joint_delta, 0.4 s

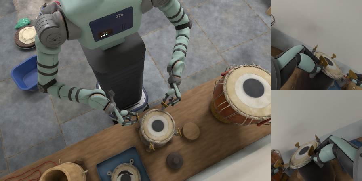R joints 10 33 -34 121 11 -37 119, 441 -62 1002, 33 90 -29, 94 -35 1, 1, tips 13 29 104, 13 48 106, 6 37 55. L joints 7 37 -31 118 15 -21 112, 444 89 1001, 30 -93 -19, -95 -30 -2, 3, tips 14 -26 105, 14 -45 106, 6 -38 53. Torso joints 329. Base. Camera 613 -148 1851, -33 15 -93, 44 90 0

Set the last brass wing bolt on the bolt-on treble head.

R500500500499501500500499t501508498i502491497m500500500 L515524485489514526497497t500486495i502511496m500500500 B500500500
